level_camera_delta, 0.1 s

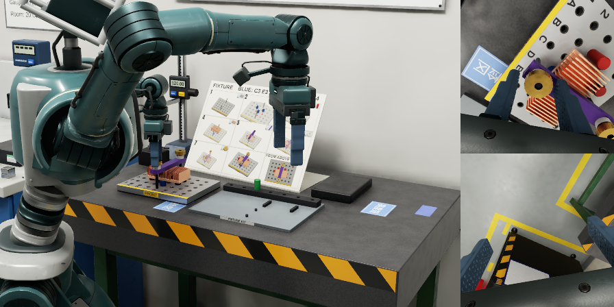R 104 336 1224, 0 100 0, -18 0 98, 110. L -205 553 1895, 0 100 0, 7 0 100, 41. Base. Camera 659, 0 27 96, 100 0 0

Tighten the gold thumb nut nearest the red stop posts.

R500500500 L500499500500496500500 B500500500
